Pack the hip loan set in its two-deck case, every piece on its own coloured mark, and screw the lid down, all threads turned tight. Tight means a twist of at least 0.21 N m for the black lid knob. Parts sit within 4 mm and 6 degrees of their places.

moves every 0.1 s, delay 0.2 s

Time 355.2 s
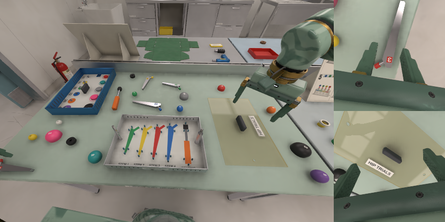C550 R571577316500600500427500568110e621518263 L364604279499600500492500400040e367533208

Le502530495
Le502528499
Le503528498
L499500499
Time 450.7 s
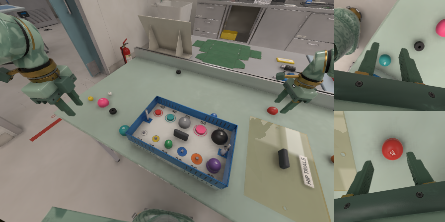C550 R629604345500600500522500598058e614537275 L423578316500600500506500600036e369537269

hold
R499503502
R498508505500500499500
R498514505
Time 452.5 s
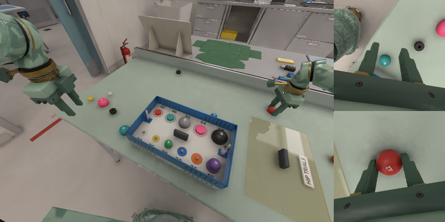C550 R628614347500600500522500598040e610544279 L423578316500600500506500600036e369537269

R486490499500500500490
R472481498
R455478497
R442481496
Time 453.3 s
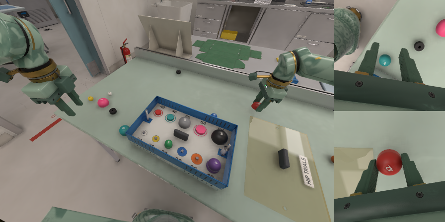C550 R593602344501600500522499598040e613534275 L423578316500600500506500600036e369537269

R435483496
R435483496
R435483496
R435483496
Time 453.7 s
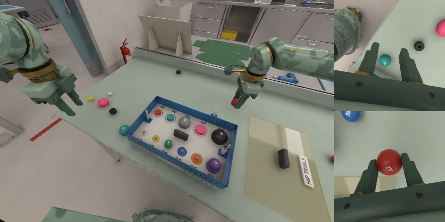C550 R565595342501600500522500598040e606529281 L423578316500600500506500600036e369537269

R436483496
R436485496
R435490495
R435494496501500501500
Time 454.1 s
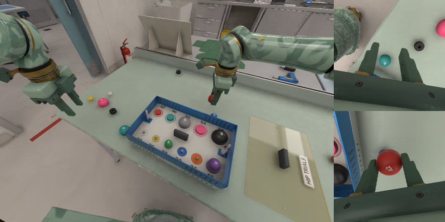C550 R537588340501600499522500598040e591526289 L423578316500600500506500600036e369537269

R434497496
R434499496
R434500496
R437500496
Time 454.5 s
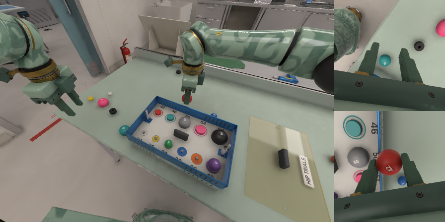C550 R508587338500600499522500598040e570526295 L423578316500600500506500600036e369537269

R448504496
R464508497
R482506499
R495502500
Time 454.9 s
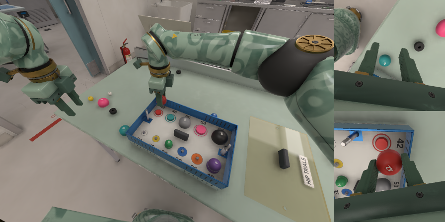C550 R489589336500600499522501598040e549528296 L423578316500600500506500600036e369537269

hold
hold
hold
hold
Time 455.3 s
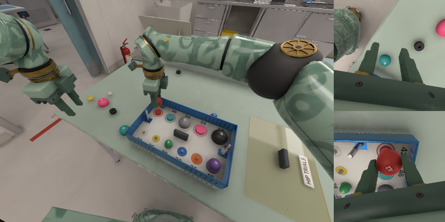C550 R488590336500600500522500598040e548529295 L423578316500600500506500600036e369537269

R501500500
R502500500
hold
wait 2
R500506495
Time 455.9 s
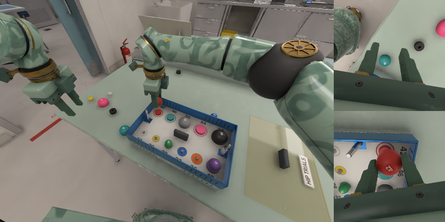C550 R488590336500600500522500598040e548529296 L423578316500600500506500600036e369537269

R501513492
R501519492
R501521495
R501519497
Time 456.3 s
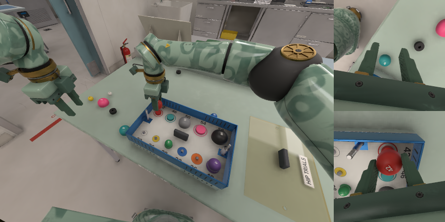C550 R488595334500600500522500598040e550531296 L423578316500600500506500600036e369537269

R500513499
R500510499
R500509499
R500507499
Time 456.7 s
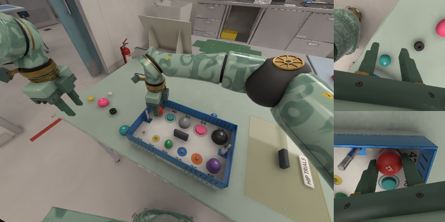C550 R489602333500600500522500598040e550535296 L423578316500600500506500600036e369537269

R500505499
R500502499
hold
hold
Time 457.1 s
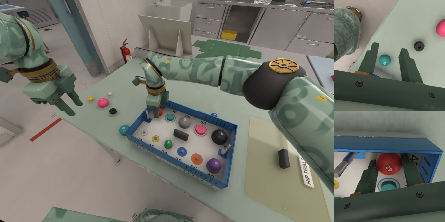C550 R488604334500600500522501598040e550537296 L423578316500600500506500600036e369537269

R500500500
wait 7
R500500500500500500512
hold
hold
R500499499
